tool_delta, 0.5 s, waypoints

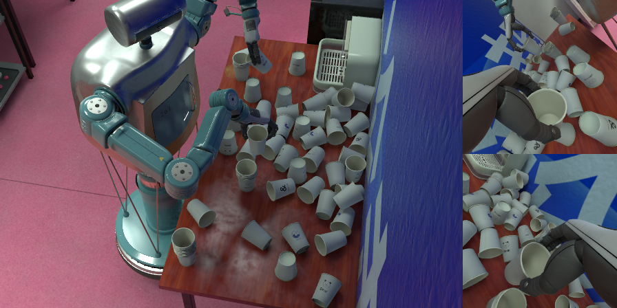R 46 1395 1189, 0 100 0, 98 -1 17, 59, tips 16 9 124, 21 83 126, 4 84 125. L 49 1406 1576, 19 97 -16, -6 18 98, 59, tips 15 -8 125, 21 -82 126, 4 -81 126. Base. Camera 1614, -2 78 62, 100 3 0

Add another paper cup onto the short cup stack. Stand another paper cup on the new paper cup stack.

R462458489500500500497t500502500i500498500m500500500 L496552476490548481497t500497500i500502500m500501500 B500500500
